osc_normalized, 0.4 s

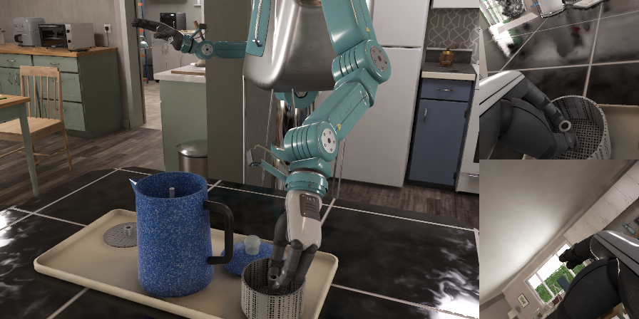R 421 -305 368, 77 62 14, 54 -76 35, 96, tips 15 -12 123, 21 106 124, 4 106 125. L 258 714 56, 38 1 -92, 3 -100 0, 2, tips 15 -35 124, 16 -60 125, 6 -44 72. Base. Camera 427 1252 448, -19 -92 -34, -98 20 0

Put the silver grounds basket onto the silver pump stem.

[0.000, 0.000, 0.000, 0.000, 0.000, 0.000, -1.00, 0.000, 0.000, 0.000, 0.000, 0.000, 0.000, 0.000, 0.000, 0.000, 0.000, 0.003, 0.397, 0.000, 0.001, -0.075, 1.00, 0.001, -0.014, -0.003, 0.000, 0.011, -0.003, 0.001, -0.002, -0.022, 0.000, 0.000, 0.000]
